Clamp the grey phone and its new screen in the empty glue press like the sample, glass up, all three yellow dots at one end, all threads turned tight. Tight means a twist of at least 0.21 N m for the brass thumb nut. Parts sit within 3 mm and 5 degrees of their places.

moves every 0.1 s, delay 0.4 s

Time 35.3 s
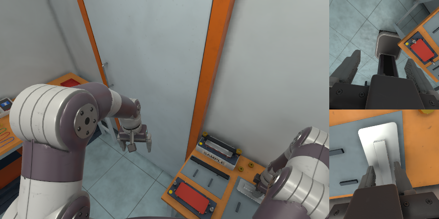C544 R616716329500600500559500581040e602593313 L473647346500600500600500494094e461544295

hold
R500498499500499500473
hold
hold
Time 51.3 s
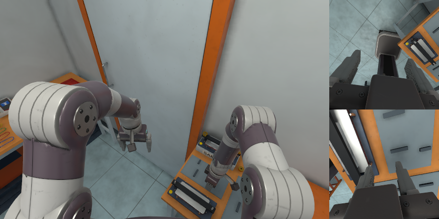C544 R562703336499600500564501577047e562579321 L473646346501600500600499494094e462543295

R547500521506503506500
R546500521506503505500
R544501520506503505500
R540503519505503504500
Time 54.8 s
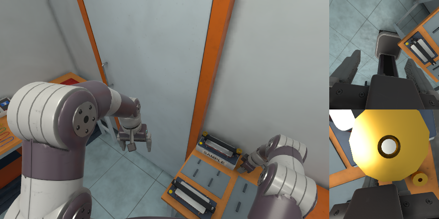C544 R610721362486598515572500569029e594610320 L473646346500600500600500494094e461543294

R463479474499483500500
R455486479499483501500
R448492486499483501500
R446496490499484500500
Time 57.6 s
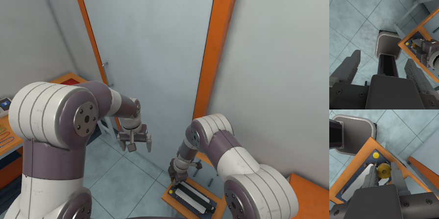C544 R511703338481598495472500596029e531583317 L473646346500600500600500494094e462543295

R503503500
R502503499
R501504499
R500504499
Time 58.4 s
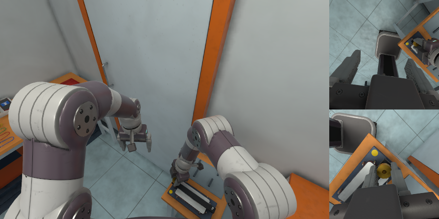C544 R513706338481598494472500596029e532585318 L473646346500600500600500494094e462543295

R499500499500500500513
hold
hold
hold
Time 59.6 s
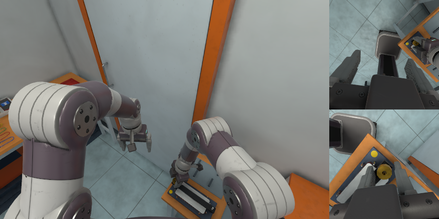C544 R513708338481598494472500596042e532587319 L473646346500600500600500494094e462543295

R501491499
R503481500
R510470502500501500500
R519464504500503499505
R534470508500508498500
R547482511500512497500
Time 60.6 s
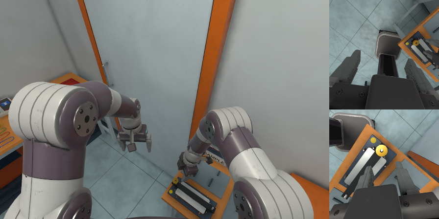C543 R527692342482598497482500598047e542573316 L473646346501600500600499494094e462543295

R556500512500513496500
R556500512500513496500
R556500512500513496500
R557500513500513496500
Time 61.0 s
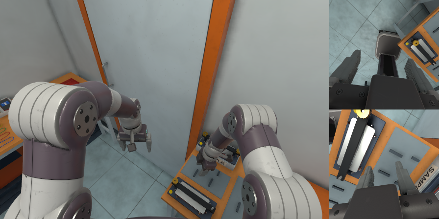C544 R547692347485599500498500600047e552573317 L473646346501600500600499494094e462543295

R556500513500512496500
R556500512499512496500
R556500512499513496500
R556500512499513496500
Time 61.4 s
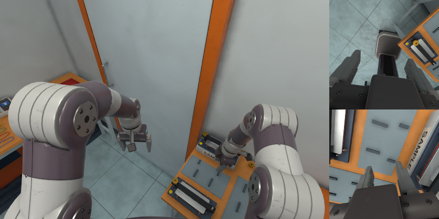C544 R574691354490599502519500598047e569576318 L473646346501600500600499494094e462543295

R556500512499512495500
R556500512499512494500
R553500512499512496500
R548502511500511498500
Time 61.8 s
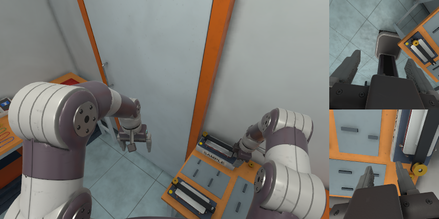C544 R595691359494600502534500594047e578580319 L473646346500600500600500494094e462543295

R534511507500508498500
R520522503500505499500
R508533501
R501540500501501499500
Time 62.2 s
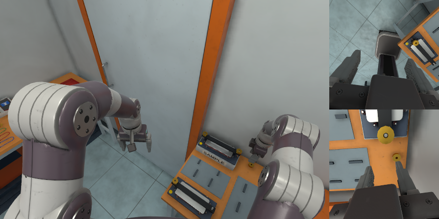C544 R618691364499600500550500587047e588589320 L473646346500600500600500494094e461543295

R499535499
R498525499
R499512499
hold
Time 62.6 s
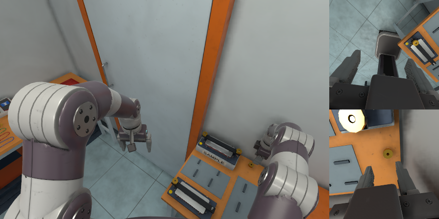C544 R625704366500600500555500583047e594605322 L473646346500600500600500494094e461543295

R499499499
hold
hold
R499499499
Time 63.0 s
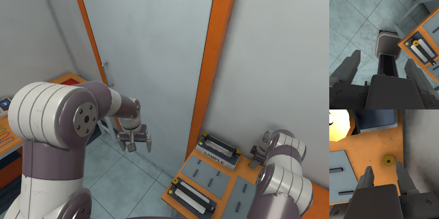C544 R625711366500600501555499583047e594611322 L473646346500600500600500494094e461543295

R498499499
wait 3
R499499500500503500500
R499499500500506500500
R499499500500510500500
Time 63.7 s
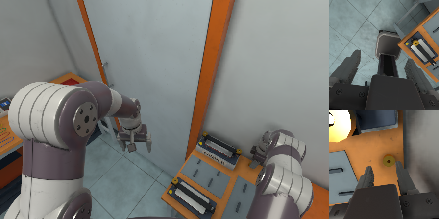C544 R625712366501600501555499583047e594611322 L473646346500600500600500494094e461543295

R499500500500514500500
R500501500500517500500
R500501499500518500500
R500501499500518500500
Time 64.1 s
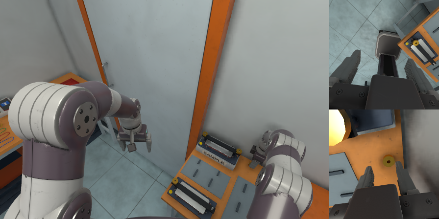C544 R625712366500600501560499580047e594611322 L473646346500600500600500494094e461543295

R500500500500519500500
R500500500500519500500
R499501500501518499500
R499501500500518500500
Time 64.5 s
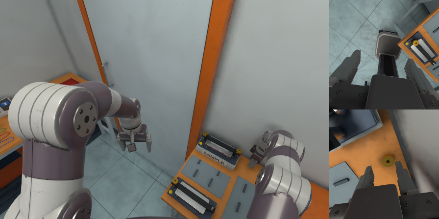C544 R626713367500600500578500562047e595612322 L473646346500600500600500494094e461543295

R499501500500518500500
R500501500500518500500
R500501500500518500500
R500500500500519500500
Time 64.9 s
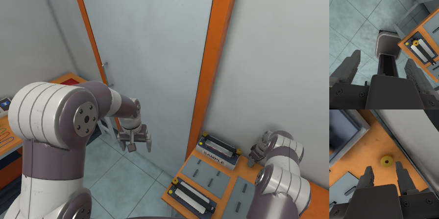C544 R626714367501600501592499538047e594613322 L473646346500600500600500494094e461543295

R499500500500519500500
R499500500500518500500
R499501500501518500500
R500501499501518499500
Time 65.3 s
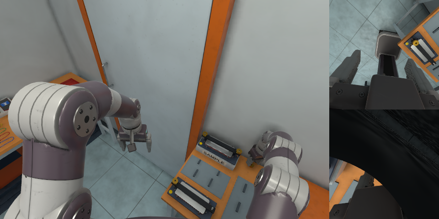C544 R626714367500600500599500512047e595615322 L473646346500600500600500494094e461543295

R500501499500518500500
R499501500500518500500
R499501500500519500500
R499501499500518500500
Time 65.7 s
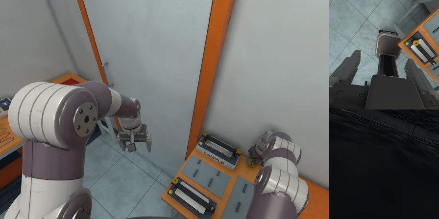C544 R626715368500600500599500484047e595616322 L473646346500600500600500494094e461543295

R500501499500516500500
R500507500500511500500
R500512501500506499500
R499513500500503499500
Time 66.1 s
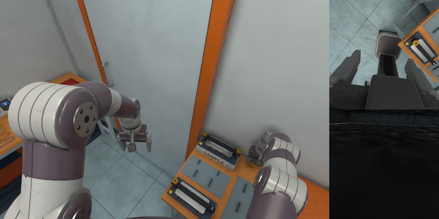C544 R626716368500600500589500455047e595618323 L473646346500600500600500494094e461543295

R499510499
R499505499
hold
hold
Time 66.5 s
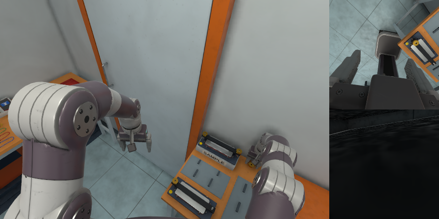C544 R627720369500600500583499445047e595622323 L473646346500600500600500494094e461543295

R499498499501500500473
hold
hold
R499499499
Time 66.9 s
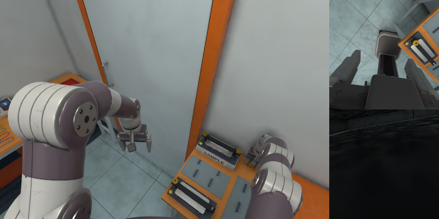C544 R627723369500600500583499444047e594625322 L473646346500600500600500494094e461543295

hold
hold
R499490499500500500490 L501502499500497500460
R498481498500499500500 L504505499500494500460
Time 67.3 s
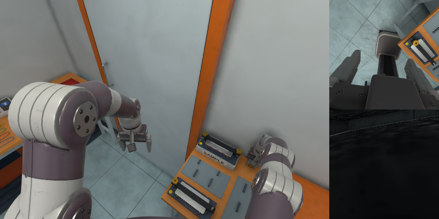C544 R627723369500600500583500444027e595625322 L473646346500600500600500494094e461543295

R495474495500496500500 L508509498500489500460
R492472490500493500500 L511512498501486500500
R489476485500488500500 L513514498501483500500
R487482481499484500500 L513516498500482500500
R485486480499481500500 L514517498500481499500
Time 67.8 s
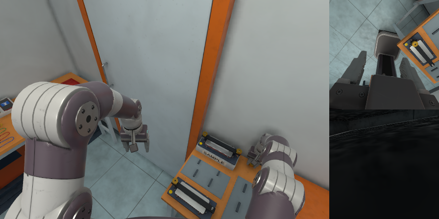C544 R627719368500600501583500445027e595621322 L474648346500600499600500499056e462543295

R484488479499481501500 L514517497501481499500
R483489479499481501500 L514516497501482500500
R482490479500481500500 L514516497501482500500
R482491480500481500500 L513517497501481499500
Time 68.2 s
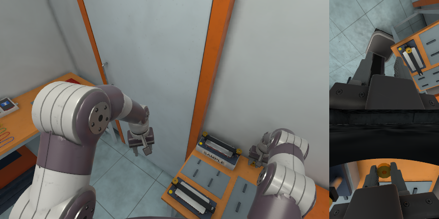C544 R623710363501600501591500459027e594605321 L480654345499600500597501523046e466546299

R482492481499481500500 L513517497500481499500
R482494483499481500500 L513517498500481499500
R483495485500481500500 L513518497501481499500
R483496486500481501500 L514519496501482499500
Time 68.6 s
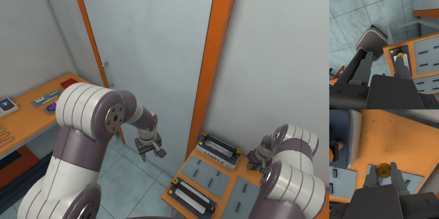C544 R616706354501600501599499486027e591595318 L486661345499600500587501549046e470550303

R482497486499482501500 L515520496500482499500
R482497486499482500500 L515521496500481499500
R482497487500481500500 L515522496501481500500
R481498487500481500500 L514522495500482500500
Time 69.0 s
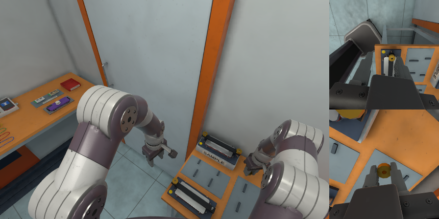C544 R608704346501600501598499518027e588587316 L493670344500600500568500574046e476556308

R481498487500481500500 L514522495500481499500
R481497486500482500500 L514522495500481499500
R482497487500482500500 L514523494501482499500
R482498487499481500500 L513523494501482500500
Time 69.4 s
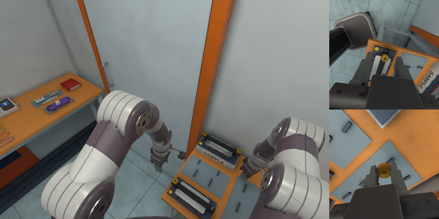C544 R602703342500600501591499542027e585584315 L499679342499600500548500588046e481561311

R482498487499481500500 L513522495500482500500
R482498487500482501500 L512521495500482499500
R481498487500482501500 L511520495500484499500
R481497486500481500500 L508515495500488500500
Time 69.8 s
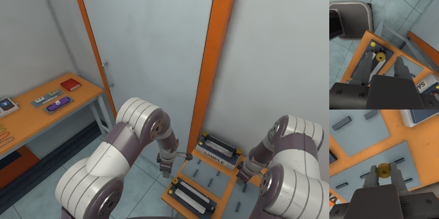C544 R593703336501600501574499568027e580581314 L506690340499600500518500598046e490571315

R481497486500481500500 L505510496501492500500
R481498486500482500500 L502504498501496499500
R481498487500482500500
R482498487500481500500
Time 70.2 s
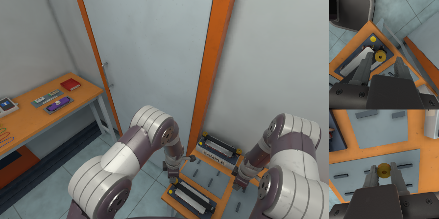C544 R587702331500600500555500583027e577579313 L511698339499600499496501600046e494577317

R482498487500481500500 L499499499500500500500
R481498486500481500500 L499499499
R481498486500482500500
R481498486500482500500
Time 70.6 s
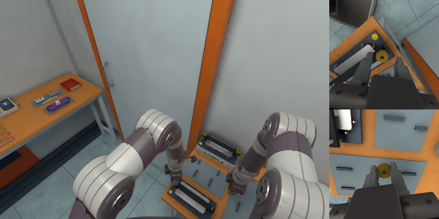C544 R579702326501600500530499595027e573577313 L513701338500600500488500599046e496580317

R481498486500482500500
R481498486500481500500
R482498486500481500500
R482498486500481500500
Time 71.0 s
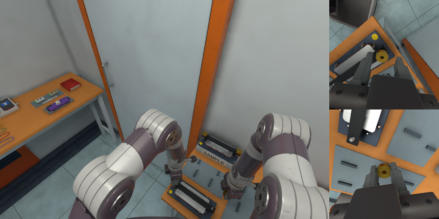C544 R571702320500600501502499600027e568576310 L513701338499600500488500599046e496580317

R481499486500481501500
R481499486500482501500
R482499487500482500500
R485498488500484500500
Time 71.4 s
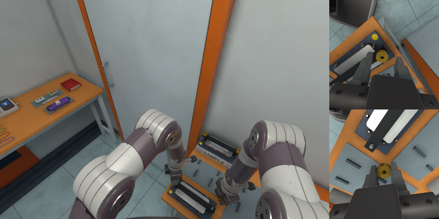C544 R564701315501600501474499597027e561576304 L513701338500600500488500599046e496580317

R487499490500487500500
R491503492500491500500
R494506495500495500500
R497504497500498501500
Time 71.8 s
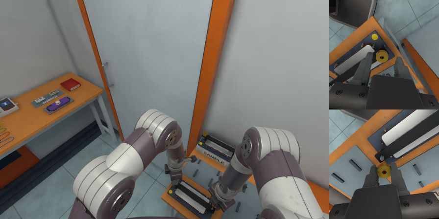C544 R557701310501600501449500586027e555575299 L513701338500600499488500599046e496580317

hold
hold
hold
hold
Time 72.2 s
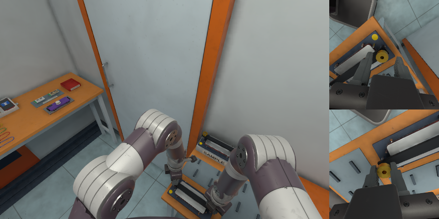C543 R553702307501600501437500578027e552577297 L513701338500600500488500599046e496580317

hold
L499499499
hold
L499498498
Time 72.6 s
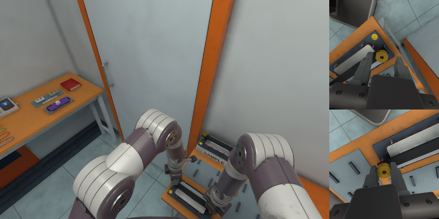C544 R553703307500600501436499577027e552577298 L513701338500600500488500599046e496580317

hold
L499499499
hold
R500500500 L499501499
R502501501 L501502498
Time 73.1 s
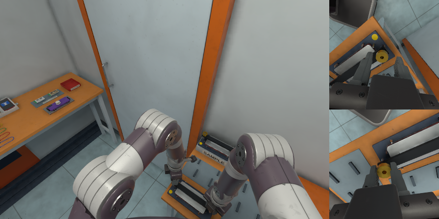C544 R553703307500600501436499577027e552577298 L513701338500600500488500599046e496579317

R503501501500500499500 L502503498
R503501502 L502504499
R503501502 L502504498
R504501502 L502504498
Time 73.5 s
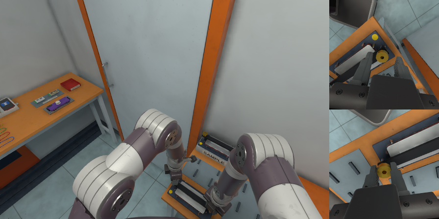C544 R553703307500600501436499577027e553577298 L513701338500600500488500599046e496580317

R503502502 L502504499
R501503501 L502504499501500499500
R500504499 L501504499
R500504499 L499504498
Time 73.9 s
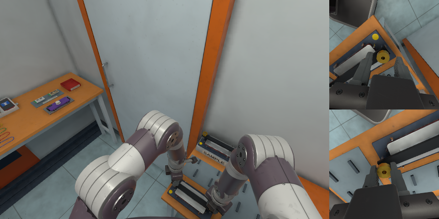C544 R555704308501600501436500577027e554578298 L514703338499600500488500599046e497582317

R499505499 L499504499
R499505499 L499505499
R499504499 L499505499
R499503499 L499505499
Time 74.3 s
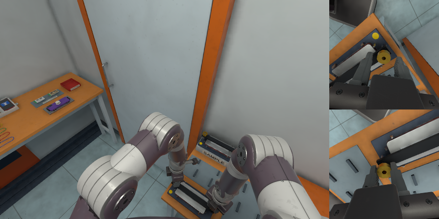C544 R556706309501600501436500577027e554580298 L515706338500600500488500599046e498583317

R499502499 L499504499500500500491
L499503499
L499502499
hold
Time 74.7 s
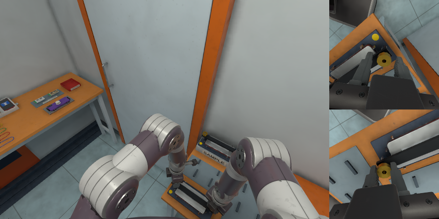C544 R556708309501600501437500577027e554582298 L515708337500600500488500599046e498586318

hold
hold
hold
hold
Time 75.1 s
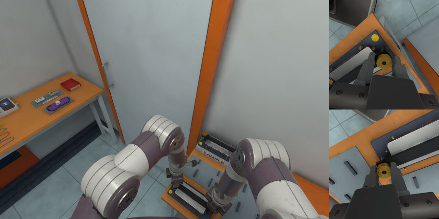C544 R556708309501600501436500577027e554583298 L515709337500600500488500599037e499587319

R499499499500523500505 L499499499500523500486
R499499499500547500500 L499499499500546500500
R499499499500556500500 L499499499500556500500
R499499499500556500500 L499499499500557500500
R499499500500556500500 L499499499500557500500
R499499500500557500500 L499499499500557500495
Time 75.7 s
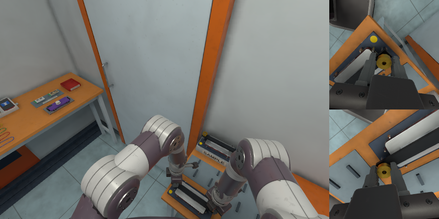C544 R556708309501600500456500590027e554583298 L515709338500600500510500599027e499587319

R499499500500556500500 L499499499500557500500
R499499500500556500500 L499499499500557500500
R499499500501556500500 L499499499500557500500
R499499500501556500500 L499499499500556500500
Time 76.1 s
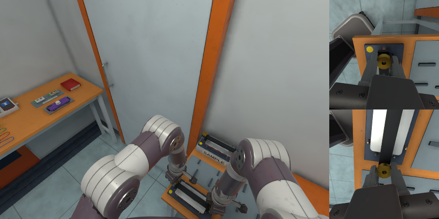C543 R555709309500600500537500593027e554583299 L515709338500600500581500559028e499587319

R500499500500556500500 L499499499500556500500
R500499500500556500500 L499499499500557500500
R500499501501556500500 L499499499500557501500
R500499501501556500500 L499499499501557501500
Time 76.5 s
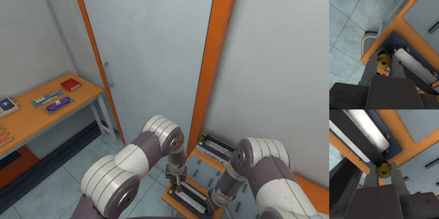C543 R555709309500600501597500524027e554583299 L515710338500600500595500469028e499587319

R500499500500556500500 L499499499500557500500
R500499500500556500500 L499499499500556500500
R501499500501556500500 L499499499500557500500
R501499500501556499500 L499499499500557500500
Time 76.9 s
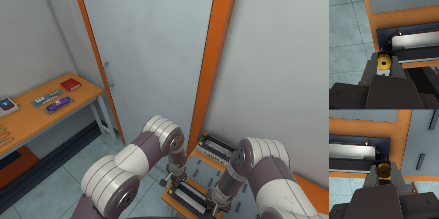C543 R555709309499600501588501453027e554583299 L515710338500600500550500413027e499587319

R501499500500556499500 L499499499501556500500
R501499500500556500500 L499499499501557500500
R501499500501556500500 L499499499500557500500
R501500499500556499500 L499499499500557500500
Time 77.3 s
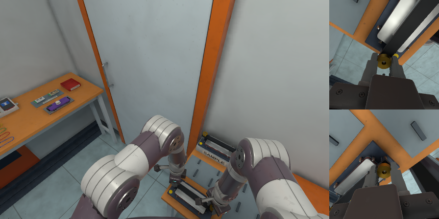C544 R555709309499600501525501403027e555583299 L515710338500600500469500405027e499587319

R501500499500556499500 L499499499501556500500
R501500499500549499511 L499499499501549500511
R500500499500511499500 L499499499500512500500
R499499499500470500500 L499499499500471500500
